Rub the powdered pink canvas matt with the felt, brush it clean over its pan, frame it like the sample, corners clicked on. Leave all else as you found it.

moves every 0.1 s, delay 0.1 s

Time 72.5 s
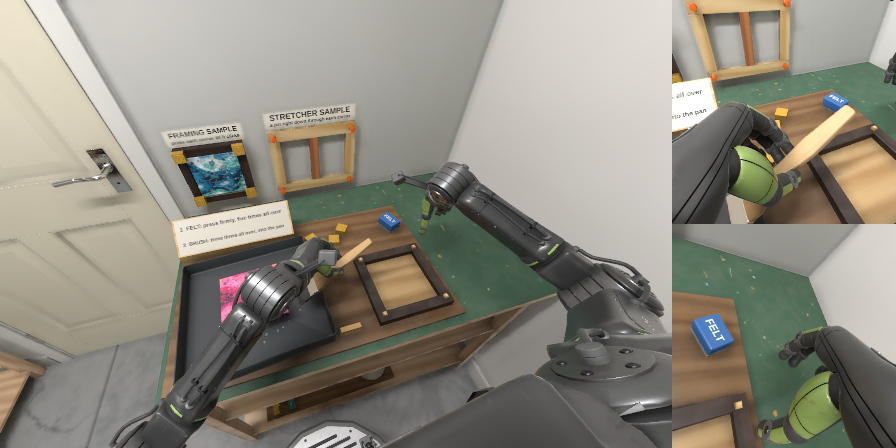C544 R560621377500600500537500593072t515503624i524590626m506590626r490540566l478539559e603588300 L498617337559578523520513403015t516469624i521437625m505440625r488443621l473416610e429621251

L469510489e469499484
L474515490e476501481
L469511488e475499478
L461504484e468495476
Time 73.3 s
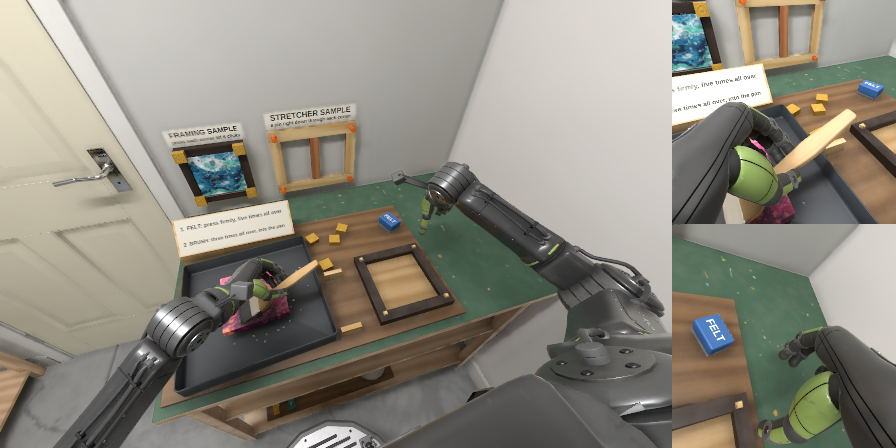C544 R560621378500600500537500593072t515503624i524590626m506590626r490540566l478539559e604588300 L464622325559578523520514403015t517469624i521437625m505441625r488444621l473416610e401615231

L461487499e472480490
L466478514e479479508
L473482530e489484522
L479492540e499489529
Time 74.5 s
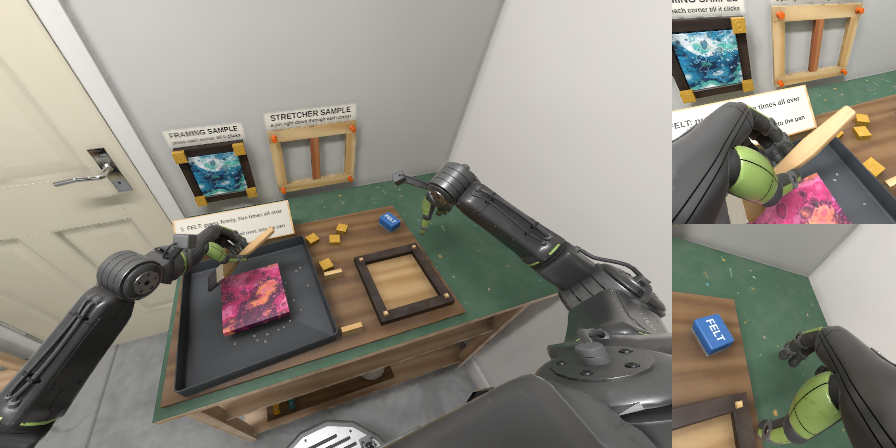C544 R561621378500600500537500593072t515503624i524590626m506590626r490540566l478539559e604588300 L446615346559577524520514403015t516469624i521437625m505440625r488443621l473416610e394605242

L505490497501504502500
L511493495502509503500
L517500493503513505500
L521504492503516506500
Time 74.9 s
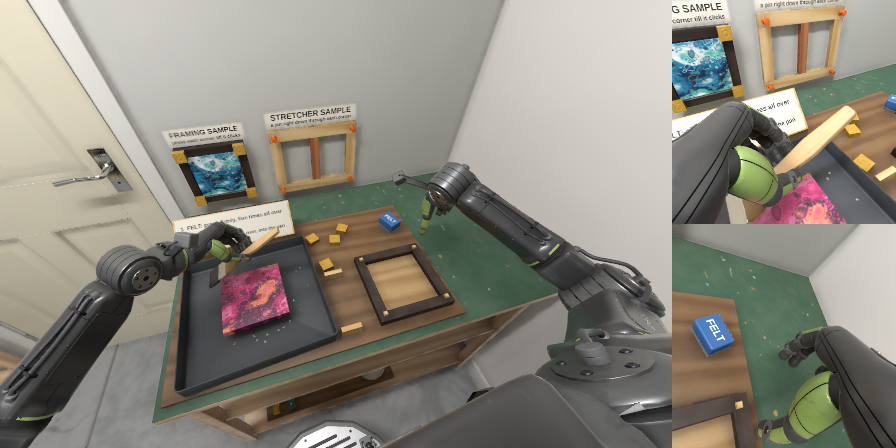C544 R561621378500600500537500593072t515503624i524590626m506590626r490540566l478539559e604588300 L452614343557580517504518402015t516469624i521437625m505440625r488443621l473416610e393603244

L522505492503517507500
L522505492504517507500
L523506492504517506500
L523506492503517506500
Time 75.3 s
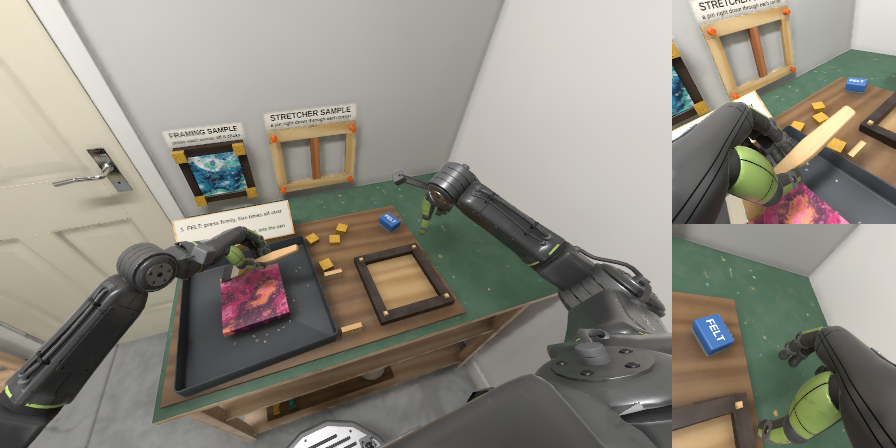C544 R561621378500600500537500593072t515503624i524590626m506590626r490540566l478539559e604588300 L461617340552585508480522404015t516469624i521437625m505440625r488443621l473416610e394602248

L522506491503517507500
L522505491504517507500
L522506492504516506500
L523505492503516506500
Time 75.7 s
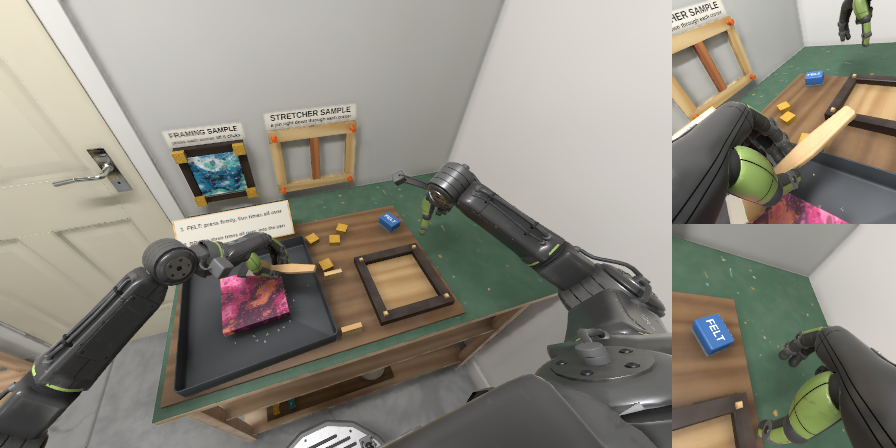C544 R561621377500600500537500593072t515503624i524590626m506590626r490540566l478539559e604588300 L472620336544590500452523416015t516469624i521437625m505440625r488443621l473416610e397601254

L523505491503517507500
L523505491504517507500
L523506491503517507500
L523506491503517506500
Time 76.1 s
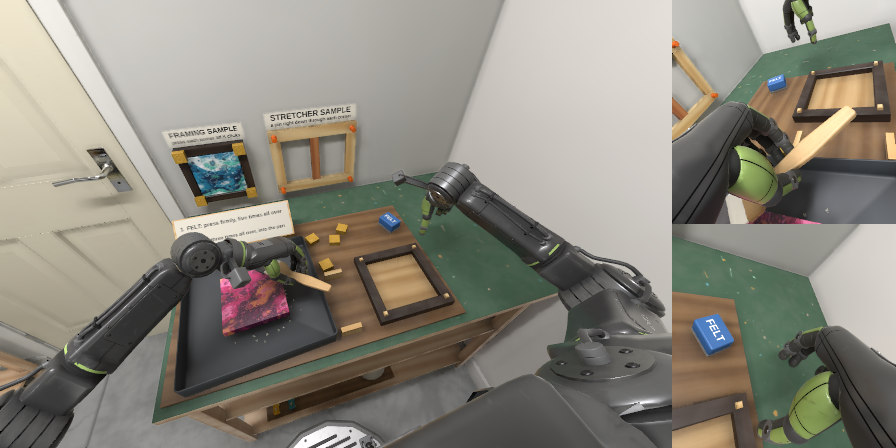C544 R560621377500600500537500593072t515503624i524590626m506590626r490540566l478539559e604588300 L480623333534594495432521430015t516469624i521437625m505440625r488443621l473416610e402599261

L523506491504517506500
L523506491504517507500
L523505491503516507500
L523505491503516506500
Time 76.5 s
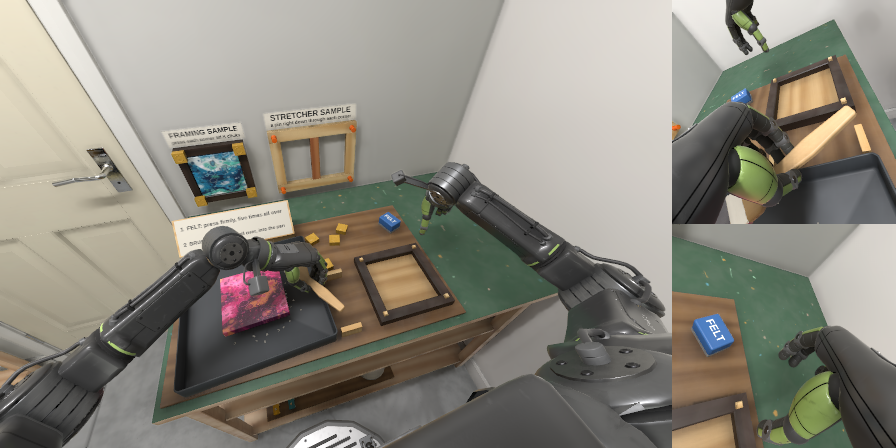C544 R560621377500600500537500593072t515503624i524590626m506590626r490540566l478539559e604588300 L490626329522597492414516451015t516469624i521437625m505440625r488443621l473416610e408598268

L523505491504517506500
L523506490504517507500
L523507490504517507500
L522511491503516506500
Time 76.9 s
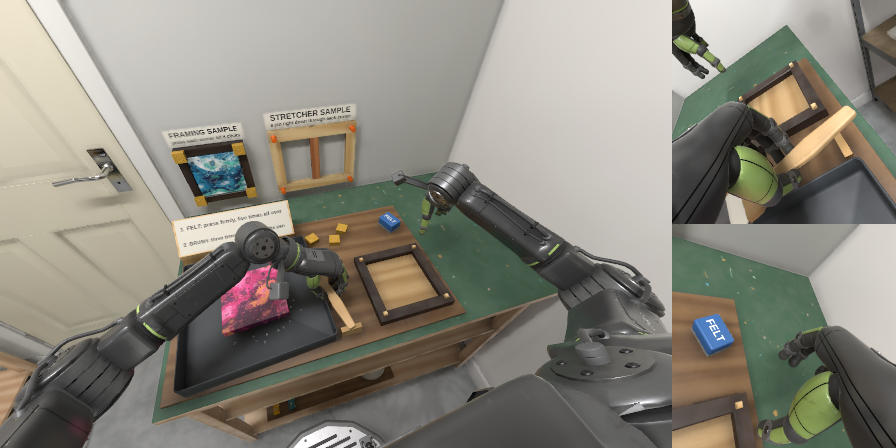C544 R560621377500600500537500593072t515503624i524590626m506590626r490540566l478539559e604588300 L500630326510599494403508476015t516469624i521437625m505440625r488443621l473416610e417596275

L519516492503514505500
L512522494502509503500
L504526496
L500523498
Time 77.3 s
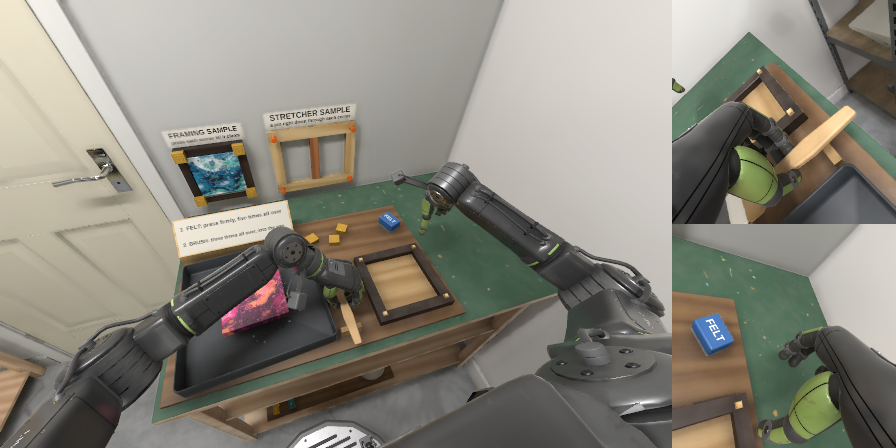C544 R560621377500600500537500593072t515503624i524590626m506590626r490540566l478539559e604588300 L505641324504600495401504490015t516469624i521437625m505440625r488443621l473416610e423598276

L500516499501500500500
L500507499
hold
hold
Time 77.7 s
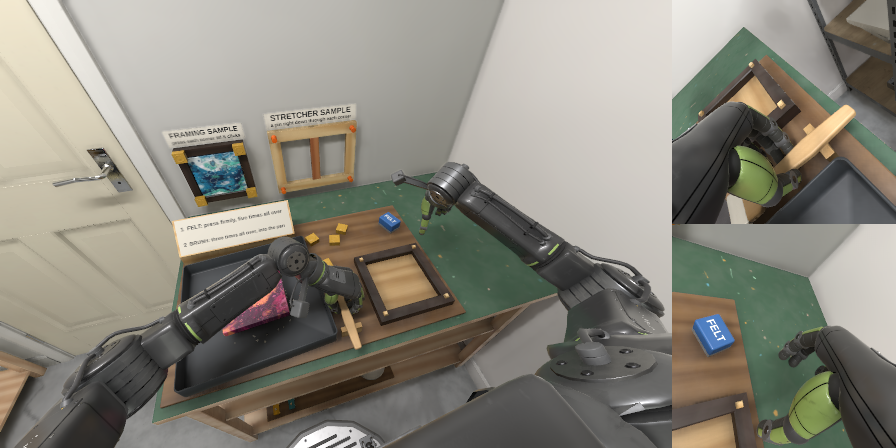C544 R560621378500600500537500593072t515503624i524590626m506590626r490540566l478539559e604588300 L506643324504600496401504490015t516469624i521437625m505441625r488443621l473416610e424600276

hold
R497499498t500499500i500501500m500502500 Lt499473489i499512496m500510496r500504499l500498500
R493498497 Lt499490498i500504499m500503499r500501500l500499500
R488498496 Lt500501500i500499500m500499500r500499500
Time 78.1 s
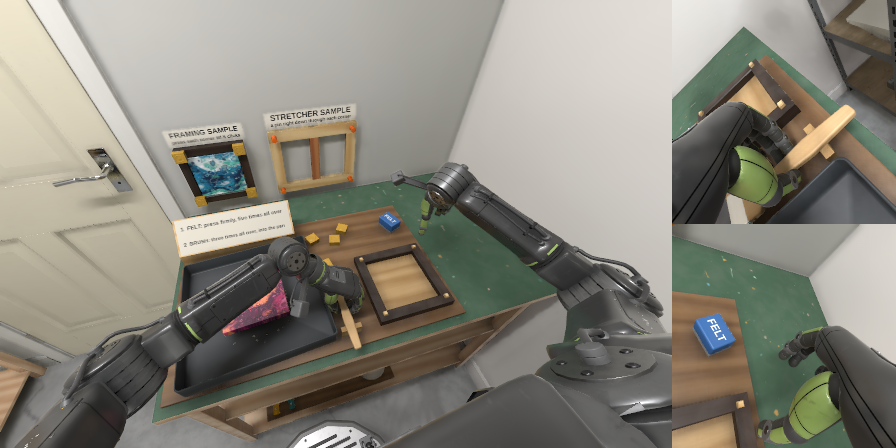C544 R559621377500600500537500593073t515503624i524591626m506591626r490540566l478539559e603589300 L506643324504600496401504490015t516469624i521437625m505440625r487443622l473414610e424599276

R483499494500499500500t500499500i500501500 L499501499t500503500i500497500m500497500r500497500l501500500
R478499492 L499494499t500504500i500495500m500495500r500495500l501498499
R475498491500499500500 L498483498t499516500i500482500m500483500r499478500l499488496
R472498490500498500500 L496468499500498500500t499527500i500473500m500471500r499472500l499487495e492486507
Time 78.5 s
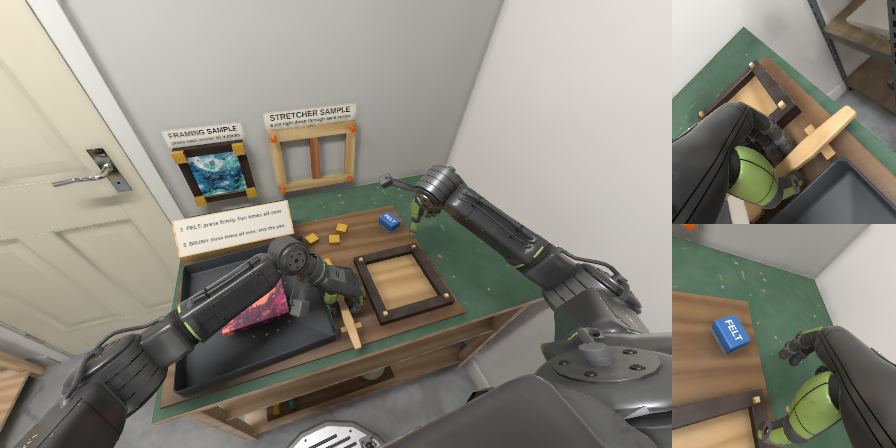C544 R549621374500600500536500593075t515502624i524592626m506592626r490540566l478539559e598592302 L505639324504600496401503490037t516479625i521425626m505429626r487430622l472408608e424598276

R471498490500498499500 L493459499499495499500t499526500i500475500r499474501l500491496e488483508
R471498490 L485465499498490498500i500486500m500482500r501484500l500492496
R470499490500498500500 L475477499498485498500r501490500l501496498
R470498490e482505509 L471488499498482497500i500499500r501494499l500496498
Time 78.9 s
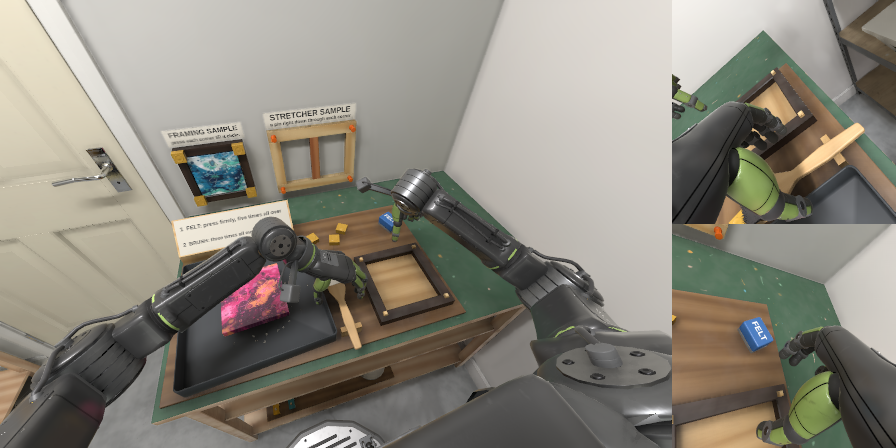C544 R537620370500600500533500594075t515502624i524592626m506592626r490540566l478539559e590596306 L499626324507600495403505476080t515501624i521406626m505407626r487409622l472400605e415593276

R470498490500498500500 L471496498498482497500l500497499
R470498490 L472498499498482497500l499500500
R470499490500499500500 L472499499498482498500t500499500l500502501
R471499490500498500500 L472499499498482498500l500505502
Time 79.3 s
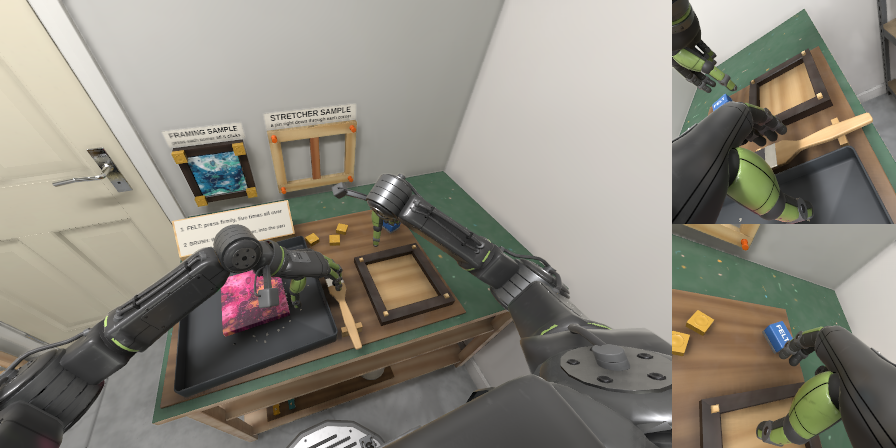C544 R525620366500600500532499595075t515502624i524592626m506592626r490540566l478539559e582599310 L488625324513599494414508450081t515501624i521406626m505406626r488405622l472401605e405596267

R471499490 L471499498497482497500
R470499490499498500500 L471499498498482497500
R470498490 L471500499498482498500
R471498490500499500500 L472499499498482498500l499497499
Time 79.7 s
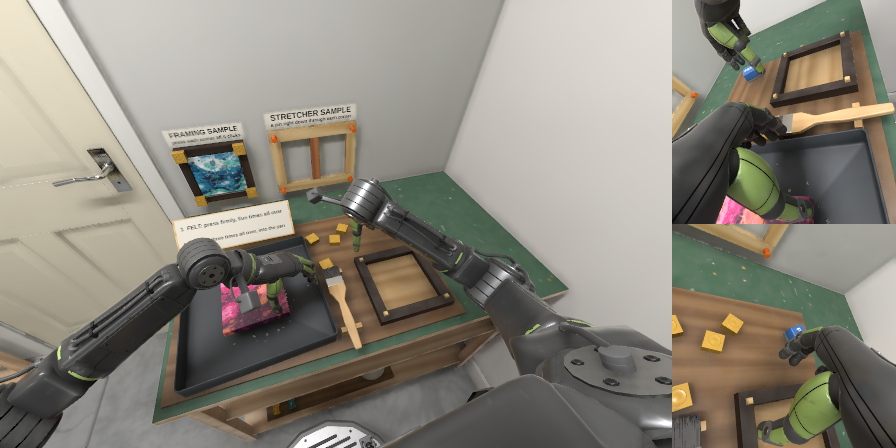C544 R512620362500600500529500596075t515502624i524592626m506592626r490540566l478539559e571602313 L475625324518598495432509428080t515500624i521406626m505406626r488405622l473407608e397597257

R471498490500498500500 L472499498498482497500
R471499490500498500500e477500506 L473499498498482497500
R470499490 L473499499498483498500
R471498491500499500500e477498506 L472499499498483498500
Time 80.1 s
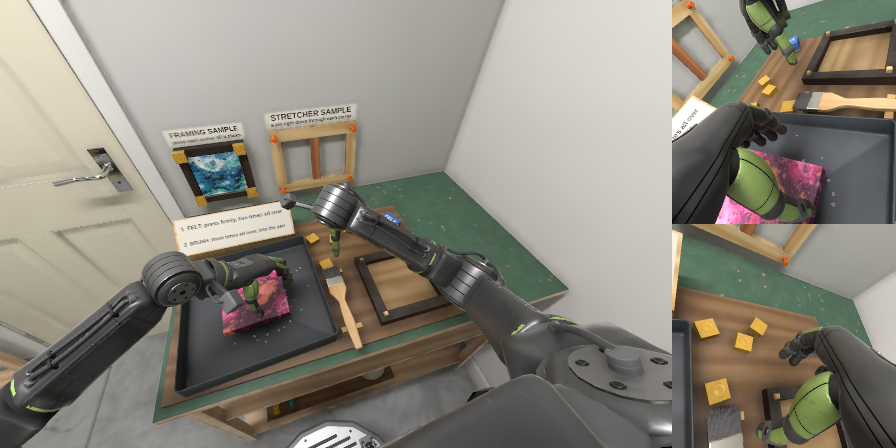C544 R497620358500600500527500596075t515502624i524592626m506592626r490540566l478539559e560602316 L462625324524597498457509410080t515500624i521406626m505406626r488405622l472404607e391598248

R471498490500498500500e481491510 L472499499498482497500
R471498490500498501500e483486512 L473499498498482497500
R472499491500498501500e481487510 L473499498498482498500
R473501491e479493505 L473498499498482498500
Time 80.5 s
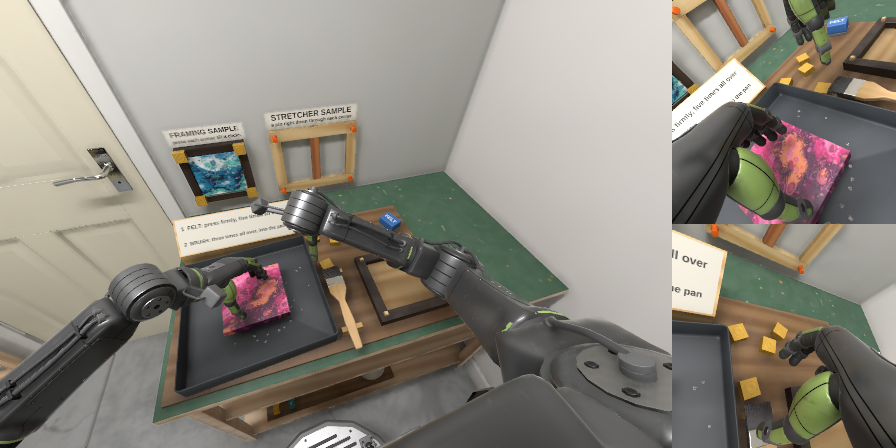C544 R485620354500600500524500597075t515502624i524592626m506592626r490540566l478539559e552598320 L450625324529596502484507402080t515500624i521406626m505406626r488405622l472404607e387598239

R474504491500499500500 L474499499497482497500
R477508492500499500500 L473499499497482497500
R481514493500499500500 L473499499498483498500
R488519495 L474500498498483498500
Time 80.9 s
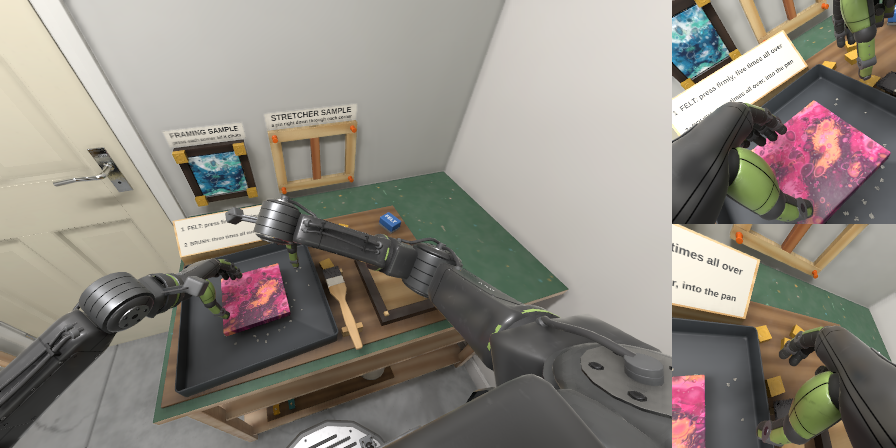C544 R476624351501600500523500597075t515502624i524592626m506592626r490540566l478539559e543598319 L439625324531595506508504400080t515500624i521406626m505406626r488405622l472404607e385598233

R494521497500499501500 L475502498498482498500
R498519499 L477511499498484498500
R500516499 L481520499498487499500
R501511499 L489521499499492499500
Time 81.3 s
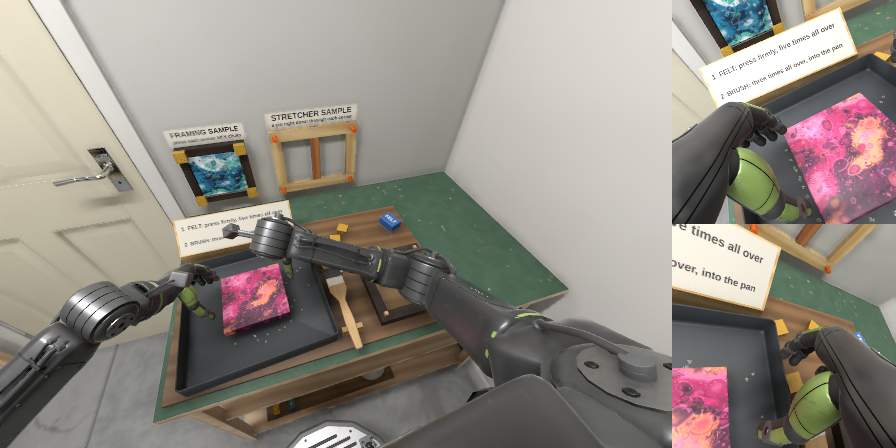C544 R474633350500600500522500598075t515502624i524592626m506592626r490540566l478539559e543602317 L428631324532594511533500406080t515500624i521406626m505406626r488405622l472404607e385599228

R501507499 L497517499
L501509499
L502502499
hold
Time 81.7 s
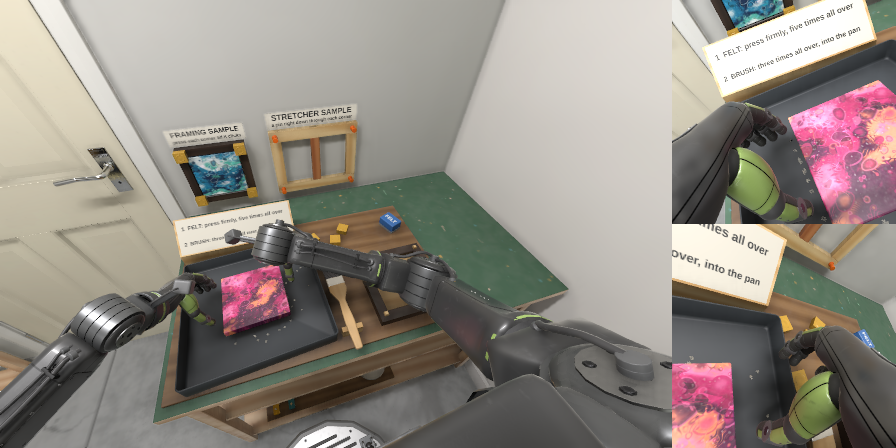C544 R474634350500600500522500598075t515502624i524592626m506592626r490540566l478539559e543603316 L428635324533594512534500406080t515500624i521406626m505406626r488405622l472404607e386601226

hold
R501499500
hold
L502499500
hold
L502498500
hold
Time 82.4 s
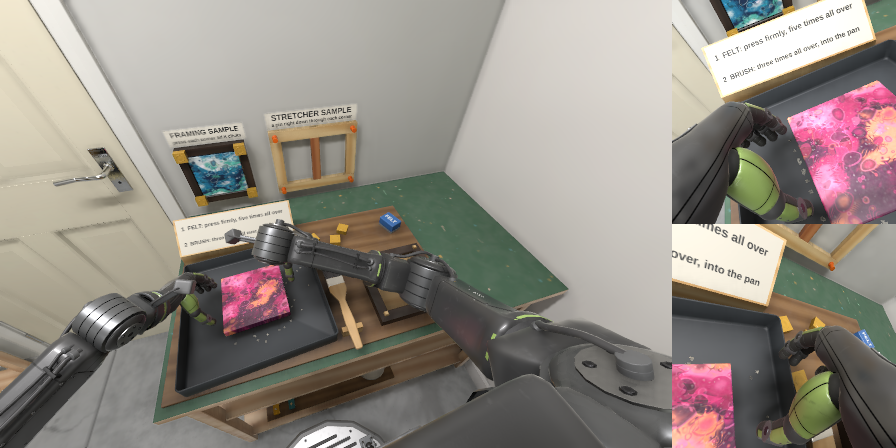C544 R474634351500600500522500598075t515502624i524592626m506592626r490540566l478539559e543603316 L428635324533594512534500406080t515500624i521406626m505406626r488405622l472404607e386601227

hold
L501499500m499500499
Lt500502500i499498500m499506499r500501500
Lt499505500i497495500m500524492r500517498l501508503
Lt499509499i495491499m501545471r501545480l504534501
Lt500509499i495491498m502543455r502552456l507555481
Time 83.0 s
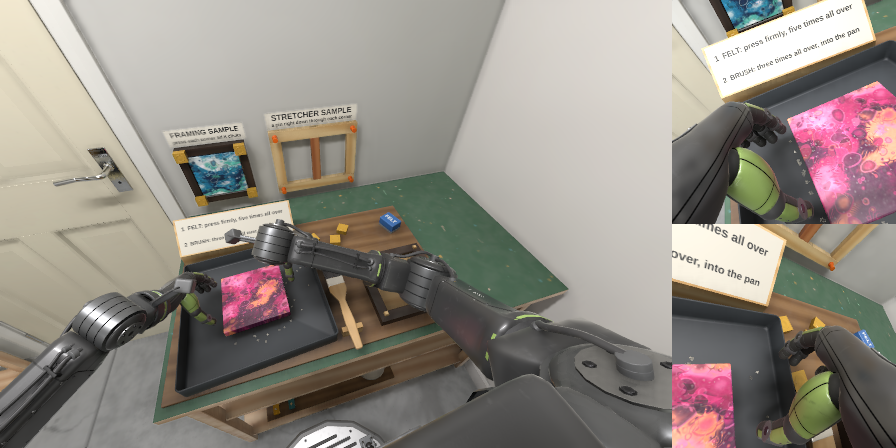C544 R474634351500600500522500598075t515502624i524592626m506592626r490540566l478539559e543603316 L428635324533594512534500406077t515504624i519402626m504421621r488415621l473408608e386601227

Lt501507499m501525459r502534450l505548456
Lr501512468l502522454
Lt500501500m501501492r501501488l500503474
Lm500500497l500498490
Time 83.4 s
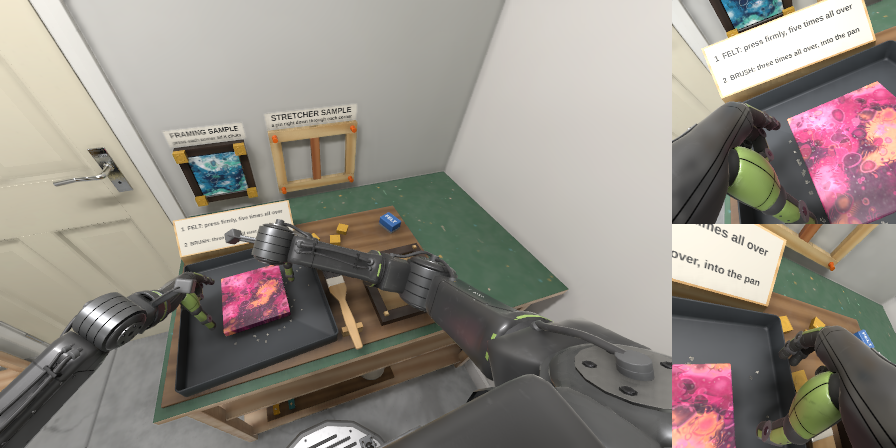C544 R474634351500600500522500598075t515502624i524592626m506592626r490540566l478539559e543603316 L428635324533594512534500406072t515512623i515394624m506456576r490460571l478462566e386601227

R501500499 L501500499r500500498l500499497
R498505498 L502504499m500500499r500500496l501499497
R495511496 L503508499500499501500
R495513496e496502498 L504511500
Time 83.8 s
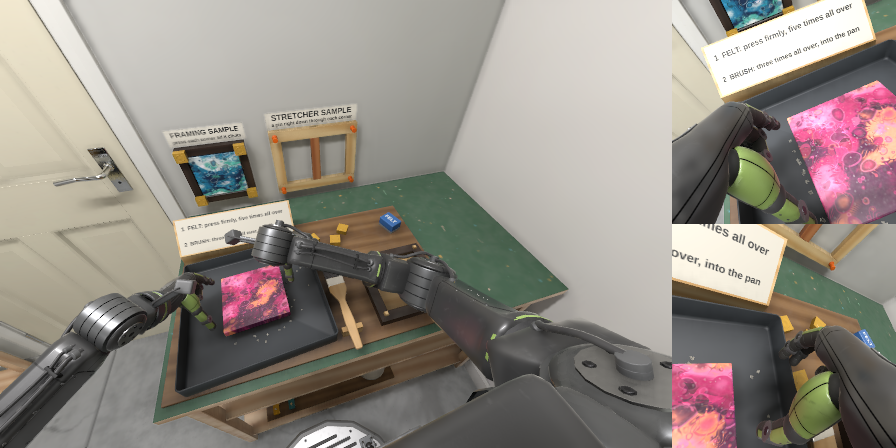C544 R473636350500600500522500598075t515502624i524592626m506592626r490540566l478539559e542604315 L428636324533594512534500406072t515512623i515394624m506456574r490460568l479461561e386602227

R497512498 L505511501500500500500
R497506498 L506507501
R496502497 L506502501
R495500497 L507499501
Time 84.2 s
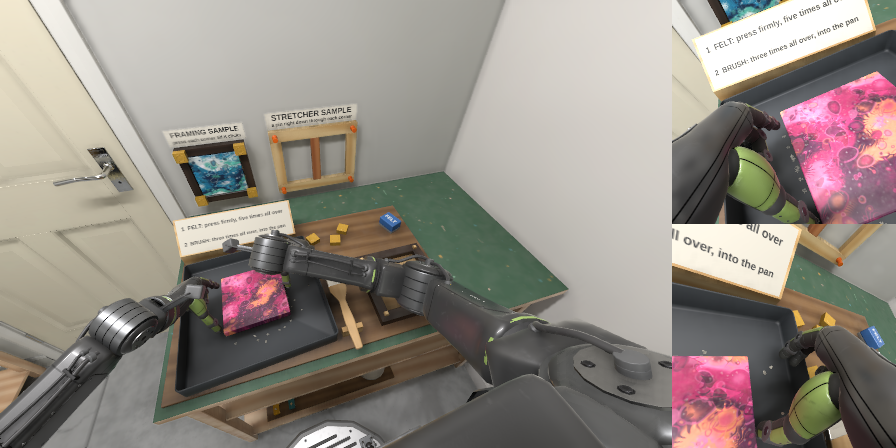C544 R470640349500600500522500598075t515502624i524592626m506592626r490540566l478539559e541604314 L430641325532594512535500406072t515512623i515394624m506456574r490460567l479461560e388604227

R496499497 L507498502
R498499498t502499500
Rt504497500 L504499500t503500500
Rt506496500 Lt505500500i502500500
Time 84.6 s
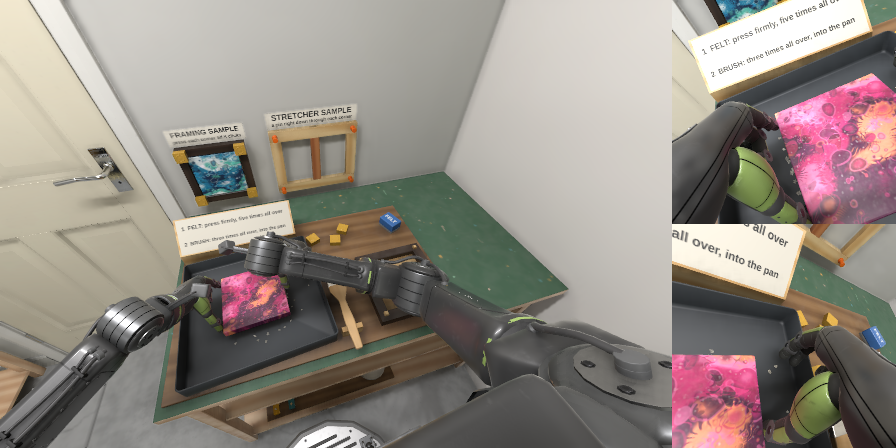C544 R469641349500600500521500598072t511505624i524592626m506592626r490540566l478539559e540604314 L431640326532594512535500406072t512512623i514394624m506456574r490460567l479461560e389604228

Rt507496500
R499498499t508495500 L503498500t506500500
R498493499 L504492500t506499501
R499485498t509494500 L505484500t507499501i503500501e496495506
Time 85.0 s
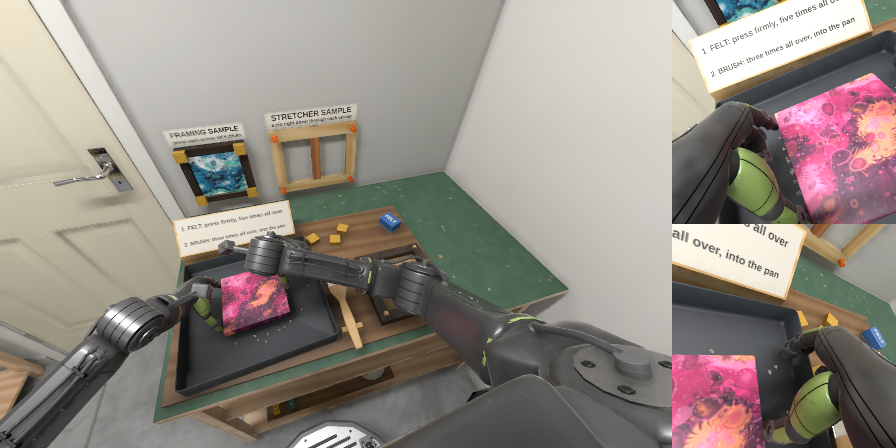C544 R469640349500600500521500598072t512505624i524592626m506592626r490540566l478539559e540604314 L431640325532594512535500406072t513513622i514394623m506456574r490460567l479461560e389604228

R503475498t509493500 L510475501e497494511
R511471500t510492500 L517471503e501496516
R527478503t510491499 L534478506t508499500
R543489506500501500500t511491499 L550489509500501499500i503499500
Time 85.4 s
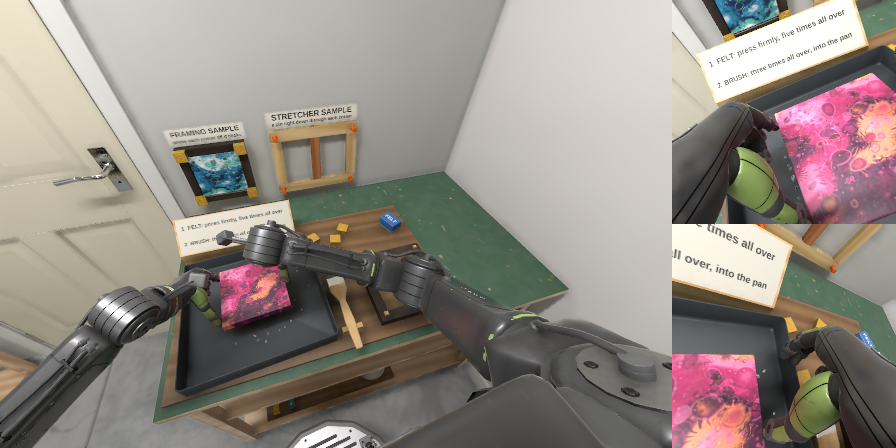C544 R476630350500600500521500598072t512505625i524592626m506592626r490540566l478539559e545601317 L437631327532594512535500406072t512513622i514395624m506456574r490460567l479461560e390603235

R551496507500502500500t511491499e546499501 L558494511t509499501i504499500
R553497507t512490499e548497499 L559496511500502499500t510498501
R552497507500502501500e549496495 L558497511
R551498507t513490499e549493491 L559498511
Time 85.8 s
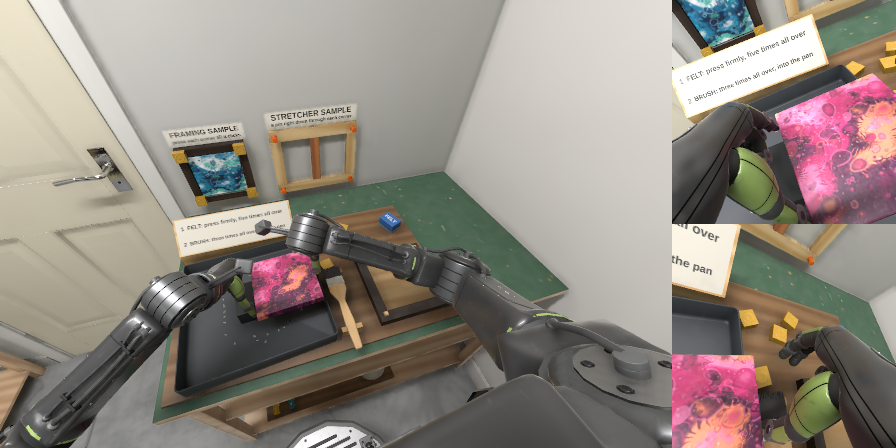C544 R496629353501600500523500597072t513504625i524592626m506592626r490540566l478539559e566600316 L457629331532594511533499406072t513513622i515396624m506456574r490460567l479461560e402609248

R551498506t513489498e548490489 L559497511501502499500t510497501i504498500
R551498506500502500500e547488487 L559497511t512497501
R551498506t514488498e546485485 L559498510
R550498506 L558497510501501499500i504499500
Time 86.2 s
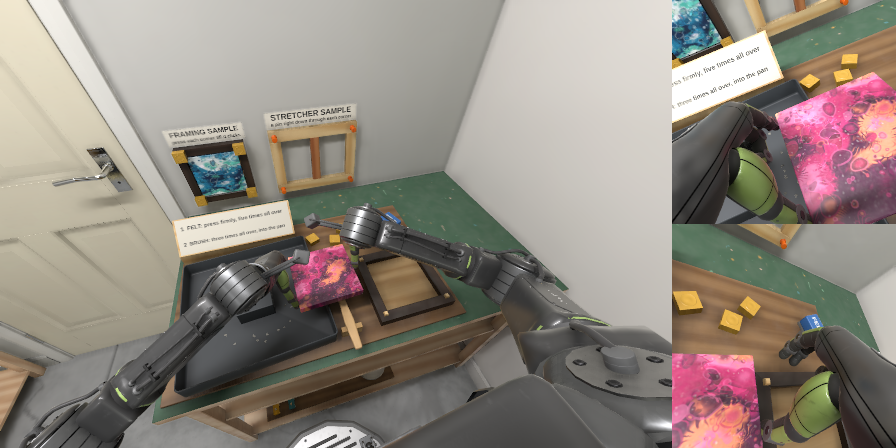C544 R519629358501600500524500597073t514504624i524592626m506592626r490540566l478539559e588594310 L480630336532594510532499405072t513513622i515394624m506456574r490460567l479461560e419612260

R550498506500502501500 L558496511t511496501
R549497506t513488498 L558496511501501499500e541489527
R549497506t514488498 L559496510501501499500t510496501i503499500e534477532
R548498506500502501500 L558497510501501498500t510497500e531470534
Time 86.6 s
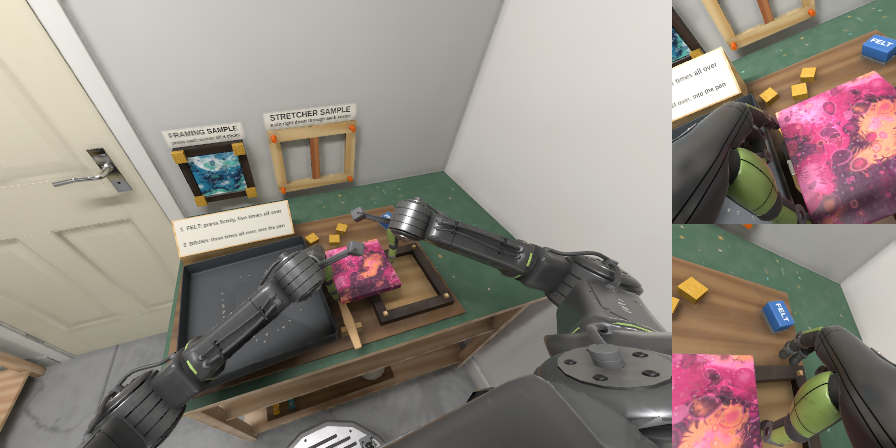C544 R545630362501600500526500597074t514503624i524592626m506592626r490540566l478539559e607583300 L505630341532594509530499405072t512512622i516393623m506456574r490460567l479461560e435607272

R545502505t514488498 L554500509501501498500t510497500i502500500e531469531
R539507504 L549505508t509497500e531470525
R526516502501502500500 L536513505t507497501e524476517
R512523501 L521520502i502501501e515485510
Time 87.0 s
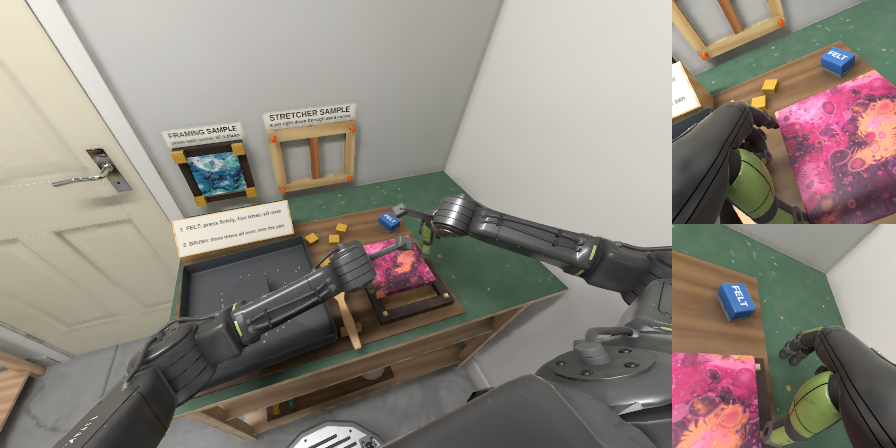C544 R564634365501600500527500596075t514502624i524592626m506592626r490540566l478539559e615571293 L523634345532594509529500404071t509511622i515393623m506456574r490460567l479461560e445595282

R501521499500501501500t514489497 L510519501e509495503
R496514497t514490497 L505512500i503502501
R494507496 L505505498501501499500t510498501
R494502497t513492498 Li503502501
